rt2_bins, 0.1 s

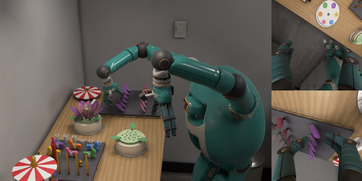R 396 -448 98, -34 -18 -92, 92 -27 -28, 46, tips 0 -32 145, 12 31 146, -12 31 146. L 489 374 440, 0 1 -100, 0 -100 -1, 126, tips 0 75 145, 12 -74 147, -12 -74 147. Base. Camera 983 1431 1148, -32 -84 -45, -93 36 -2

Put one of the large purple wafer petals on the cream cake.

0 128 128 128 128 128 128 162 128 128 128 128 128 128 128 128 128 128 128 128 128 128 128 0 128 128 128 128 128 128 128 128 128 128 128 128
